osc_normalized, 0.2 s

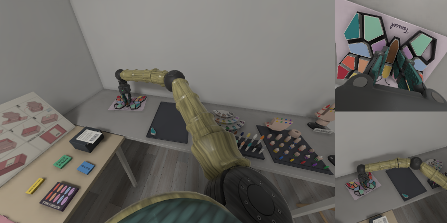R 996 -298 842, 0 1 -100, 64 77 1, 26. Base. Head -39 39. Camera 118 -54 1389, 61 -49 -62, -62 -78 0

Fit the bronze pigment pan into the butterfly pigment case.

[-0.075, 0.000, 0.067, 0.002, -0.003, -0.056, 0.54, 0.000, 0.000, 0.000, 0.000, 0.000]
